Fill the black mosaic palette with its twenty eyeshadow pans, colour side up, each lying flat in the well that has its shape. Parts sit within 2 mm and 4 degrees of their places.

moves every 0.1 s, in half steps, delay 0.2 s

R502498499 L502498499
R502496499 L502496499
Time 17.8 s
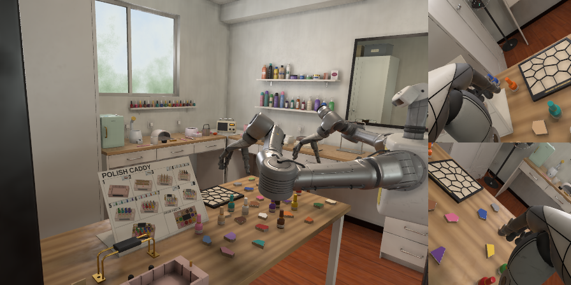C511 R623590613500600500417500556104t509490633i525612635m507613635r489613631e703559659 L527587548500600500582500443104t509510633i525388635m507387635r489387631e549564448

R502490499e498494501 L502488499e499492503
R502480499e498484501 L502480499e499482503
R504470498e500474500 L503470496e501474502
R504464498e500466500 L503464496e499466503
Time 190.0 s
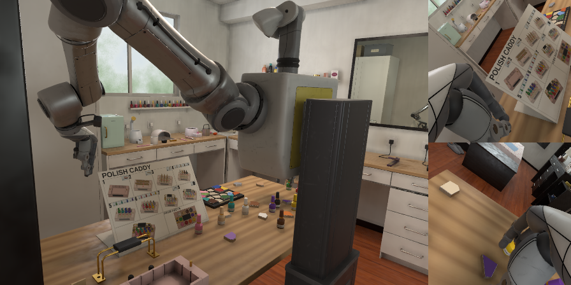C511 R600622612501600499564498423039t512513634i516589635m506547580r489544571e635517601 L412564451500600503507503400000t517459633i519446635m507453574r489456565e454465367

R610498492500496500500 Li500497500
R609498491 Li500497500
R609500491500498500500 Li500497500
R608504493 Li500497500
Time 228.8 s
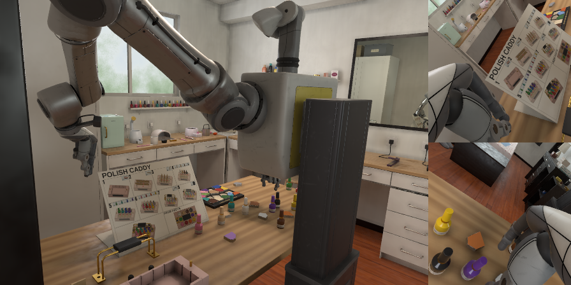C511 R572615576501600498568498427033t513517634i516585636m507547580r489543571e607505611 L412565451500600503507503400000t517459633i520446635m507453574r489456565e454464367

R556520465499434498500 Li499497500
R556530465499436498500e460542506 Li500497500
R549544469501440497500e459560504 Li500497500
R539556476501446497500 Li500497500
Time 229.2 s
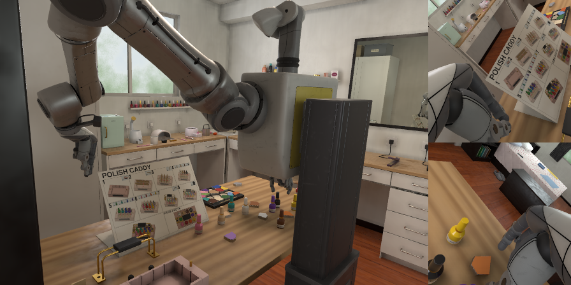C511 R584619569502600499595498468033t513517634i516585636m507547580r489543571e601507612 L412564451500600503507503400000t517459633i519446635m507453574r489456565e454464367

R525556484501456497500 Li500497500
R513550491502468499500 Li500497500
R506530494500482500500 Li500497500
R505512497 Li500497500
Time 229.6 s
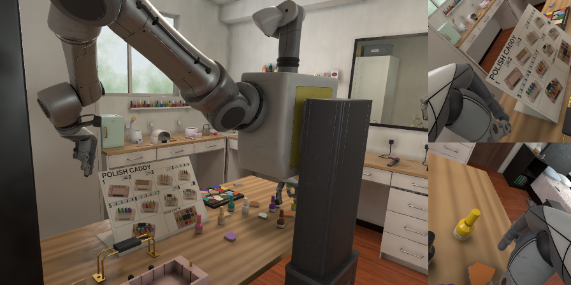C511 R591630564503600500600497505033t513517634i516585636m507547580r489543571e591520612 L412564451500600503507503400000t517459633i520446635m507453574r489456565e454464367

Li500498500
hold
hold
R500508500 Li500497500
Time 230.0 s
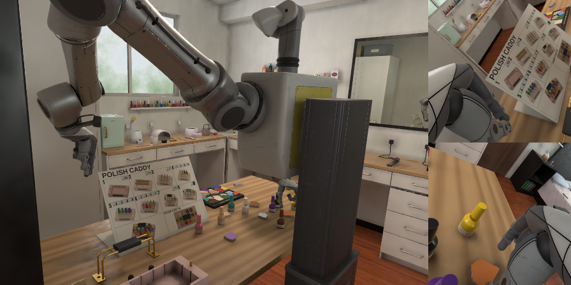C511 R591633564503600500599497510033t513517634i516585636m507547580r489543571e588525612 L412564451500600503507503400000t517459633i520446635m507453574r489456565e454464367

R499520498501502502500 Li500497500
R499530498 Li500497500
R500534500 Li500497500
R502532499 Li500497500
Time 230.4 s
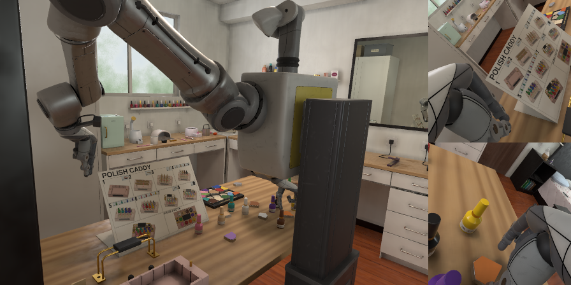C511 R591636564503600500600497509033t513517634i516585636m507547580r489543571e587527611 L412565451500600503507503400000t517459633i520446635m507453574r489456565e454464367

R502526499 Li500497500
R502514499 Li499497500
R502504499 Li499497500
Li500498500
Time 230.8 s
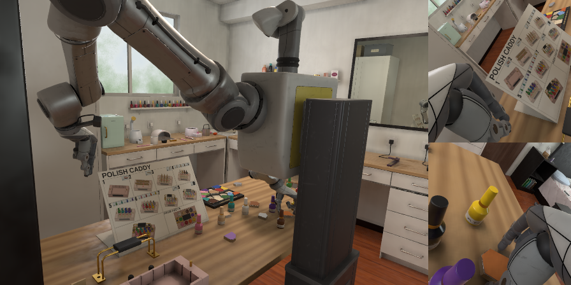C511 R591642564503600500600497509033t513517634i516585636m507547580r489543571e586532610 L412564451500600503507503400000t517459633i520446635m507453574r489456565e454464367

Rt500501500i500498500
Rt501504500i500495500
Rt501505500i500494500 Li500497500
Ri500494500 Li500497500
Rt501503500i500494500 Li500497500
Rt501503500i500494500 Li500497500
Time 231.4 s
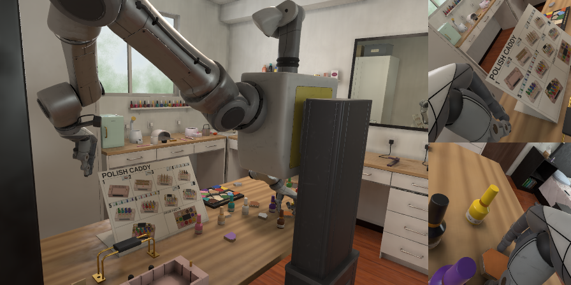C511 R591643564502600500600498509028t514520634i516580636m507547580r489543571e586533610 L412564451500600503507503400000t517459633i520446635m507453574r489456565e454464367

Rt501504500i500498500 Li500497500
Ri500495499m500500499 Li499497500
Rt500509498i501489497m500500497r500500497 Li499497500
Rt501514497i502484496m500500496 Li500497500
Rt501514497i502486496r500500497 Li500498500
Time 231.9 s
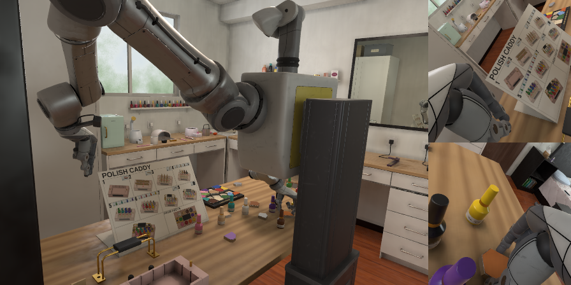C511 R591643564502600500600498509024t514522634i516576636m507547580r489543571e586532610 L412564451500600503507503400000t517459633i520446635m507453574r489456565e454464367

Rt501516497i502486497m500500497r500500497
Rt501515497m500500497r500500497
Rt501515497m500500497r500500497 Li500497500
Rt501515497m500500497r500501497 Li500497500
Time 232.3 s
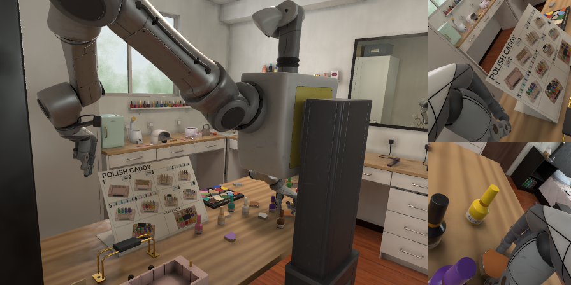C511 R591643564502600500600498509022t514522634i517574635m507547576r489544567e586533610 L412564451500600503507503400000t517459633i520446635m507453574r489456565e454464367

R502498499t501515497i502485496m500500497r500501497 Li500497500
R502480499502504499500t501515497m500500497r500501497 Li500497500
R500458500502508499500t501515497m500500497e508464510 Li500497500
R496438502500518500500t501515497m500501497r500501498e523442513 Li500497500
